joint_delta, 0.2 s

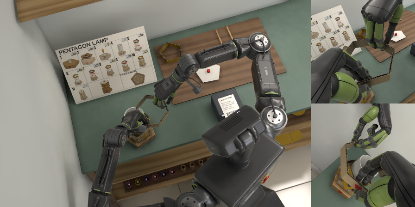R joints 96 46 -83 113 101 -55 -4, 429 -48 255, 5 10 -99, 31 94 11, 13, tips 15 33 124, 24 61 125, 7 61 126, -10 40 60, -22 40 54. L joints 84 54 -73 115 101 -56 25, 420 73 253, -25 -36 -90, -74 67 -7, 0, tips 15 -37 124, 24 -52 125, 6 -52 125, -9 -41 57, -21 -41 52. Torso joints 384. Base. Camera -182 429 1740, 38 -27 -88, -71 -70 -9

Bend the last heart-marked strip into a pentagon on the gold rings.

R522507524492534468494502t500498500i500502500m500501500r500500502l501499503 L500500500500500500500500t501488495i498507497m499506497r499499499l500500500 B500500500
